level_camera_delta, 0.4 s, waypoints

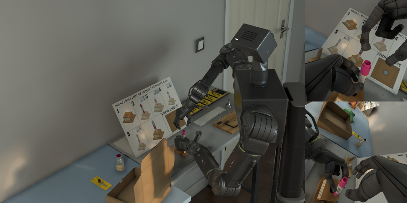R 88 1085 1680, 0 99 14, -94 5 -34, 34, tips 13 16 105, 20 63 105, 5 63 105, -9 33 55, -18 33 50. L 83 1164 1683, 18 37 91, 98 2 -20, 9, tips 13 -28 104, 20 -51 105, 5 -49 105, -8 -36 47, -18 -35 43. Base. Camera 1245, -3 49 87, 100 6 0

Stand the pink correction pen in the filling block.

R503511485523469497499t500500500i500499500r500500500l500500499 L500500500500500500491t503491497i498508498m500501500r500501500l500501501 B500500500
